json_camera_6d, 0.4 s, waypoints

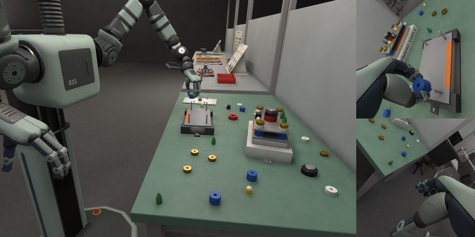R -242 82 380, 0 93 37, 100 0 1, 81, tips 13 -10 103, 18 89 104, 3 90 105, -11 90 102. L 66 -112 1045, 0 93 36, -64 -28 71, 21, tips 13 -22 104, 20 -56 105, 5 -55 105, -9 -36 47. Base. Camera 1248, 1 -93 -37
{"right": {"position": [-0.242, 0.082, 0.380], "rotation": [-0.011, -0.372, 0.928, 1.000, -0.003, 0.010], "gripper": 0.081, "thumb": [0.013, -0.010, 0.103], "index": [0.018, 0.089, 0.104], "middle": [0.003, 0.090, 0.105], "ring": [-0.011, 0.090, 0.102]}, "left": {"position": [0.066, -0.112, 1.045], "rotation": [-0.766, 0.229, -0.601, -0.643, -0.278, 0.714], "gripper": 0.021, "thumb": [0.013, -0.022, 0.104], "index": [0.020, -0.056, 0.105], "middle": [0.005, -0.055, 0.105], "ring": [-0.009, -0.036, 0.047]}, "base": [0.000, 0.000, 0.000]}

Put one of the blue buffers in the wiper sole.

{"right": {"position": [-0.242, 0.082, 0.380], "rotation": [-0.010, -0.373, 0.928, 1.000, -0.003, 0.010], "gripper": 0.081, "thumb": [0.013, -0.010, 0.103], "index": [0.018, 0.089, 0.104], "middle": [0.003, 0.090, 0.105], "ring": [-0.011, 0.090, 0.102]}, "left": {"position": [0.067, -0.112, 1.048], "rotation": [-0.765, 0.229, -0.601, -0.644, -0.279, 0.713], "gripper": 0.006, "thumb": [0.014, -0.034, 0.101], "index": [0.019, -0.048, 0.103], "middle": [0.005, -0.049, 0.103], "ring": [-0.009, -0.036, 0.047]}, "base": [0.000, 0.000, 0.000]}
